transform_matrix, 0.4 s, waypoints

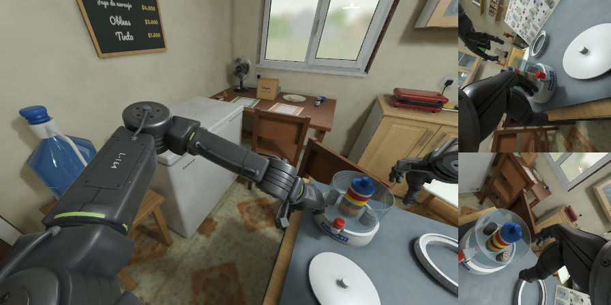R 587 -179 244, 4 -13 -99, 99 12 2, 60, tips 12 3 104, 20 76 105, 6 76 105, -9 34 54, -18 33 49. L 488 8 151, 34 8 -94, -44 89 -8, 46, tips 13 -10 104, 20 -69 106, 5 -68 105, -9 -34 55, -18 -33 50. Base. Head 30 35. Camera 131 43 558, 71 41 -58, 50 -87 0
right matrix: -0.116 0.993 0.039 0.587 0.984 0.120 -0.132 -0.179 -0.136 0.023 -0.990 0.244; gripper: 0.060; thumb: 0.012 0.003 0.104; index: 0.020 0.076 0.105; middle: 0.006 0.076 0.105; ring: -0.009 0.034 0.054; little: -0.018 0.033 0.049
left matrix: -0.831 -0.441 0.339 0.488 -0.441 0.894 0.081 0.008 -0.338 -0.082 -0.937 0.151; gripper: 0.046; thumb: 0.013 -0.010 0.104; index: 0.020 -0.069 0.106; middle: 0.005 -0.068 0.105; ring: -0.009 -0.034 0.055; little: -0.018 -0.033 0.050
base: 0.000 0.000 0.000
head: 0.520 0.618

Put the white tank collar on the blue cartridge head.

right matrix: -0.675 0.713 0.192 0.545 0.694 0.701 -0.162 -0.229 -0.251 0.024 -0.968 0.209; middle: 0.005 0.076 0.105; ring: -0.009 0.033 0.056
left matrix: -0.873 -0.277 0.402 0.497 -0.253 0.961 0.111 -0.089 -0.417 -0.005 -0.909 0.148; middle: 0.005 -0.069 0.105; ring: -0.008 -0.034 0.056
head: 0.519 0.619
